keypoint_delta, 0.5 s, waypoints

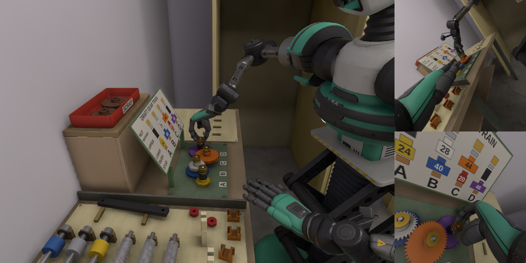R -5 470 830, -1 100 -1, -87 -1 49, 19, tips 16 29 124, 25 63 125, 6 63 125, -10 43 56, -22 42 51. L 178 497 445, -23 88 41, 46 47 -75, 30, tips 55 -104 74, 27 -144 97, 4 -153 102, -17 -145 98, -40 -122 85. Base. Camera 547, -2 47 88, 100 3 0

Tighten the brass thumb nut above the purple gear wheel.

R497502500473500498531500510t499501500i500499500m500500499r500500500l500500500 L500501500497497503500502496t500500499i501501500m500501500r500500500 B500499500
